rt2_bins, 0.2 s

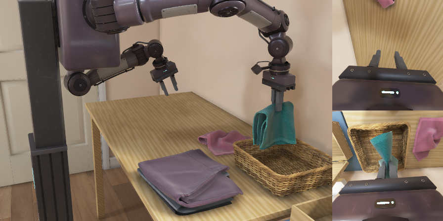R 627 -282 250, 7 0 -100, 0 100 0, 9. L 452 207 200, 37 0 -93, -93 0 -37, 40. Base. Camera -178 -1159 623, 38 86 -33, 92 -40 1

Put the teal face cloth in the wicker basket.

0 128 129 129 128 128 128 244 128 128 128 128 128 128 162 137 96 128
